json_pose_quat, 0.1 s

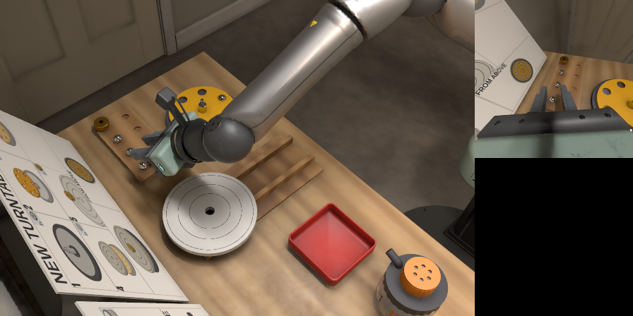R 648 -458 891, 28 -76 -59, -94 -35 0, 27. Base. Camera 895 94 1622, -39 -46 -80, -76 65 0
{"arm": {"position": [0.648, -0.458, 0.891], "rotation": [0.259, 0.733, -0.508, 0.370], "gripper": 0.027}, "base": [0.000, 0.000, 0.000]}

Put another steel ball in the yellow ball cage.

{"arm": {"position": [0.654, -0.458, 0.870], "rotation": [0.260, 0.732, -0.507, 0.374]}}
